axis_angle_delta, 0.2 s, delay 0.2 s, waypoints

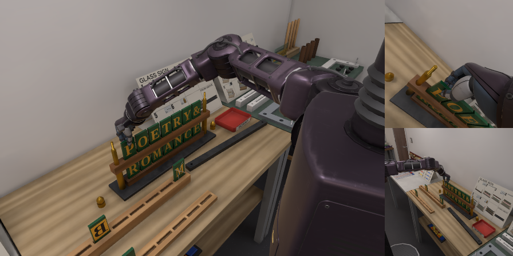R 612 -285 191, -1 -1 -100, 95 -31 -1, 5, tips 13 30 105, 20 48 105, 6 47 105, -9 36 47, -18 35 42. Base. Camera 143 265 729, 32 -75 -58, -92 -38 -1

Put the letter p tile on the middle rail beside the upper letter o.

position: 0.0 0.0 -0.2; rotation: -0.96 -0.22 -0.17 0.6; gripper: 1.1; thumb: 0.0 -0.4 0.0; index: 0.0 0.5 0.0; middle: 0.1 0.4 0.0; ring: 0.0 -0.1 0.0; little: 0.0 0.0 0.0
base: 0.0 0.0 0.0
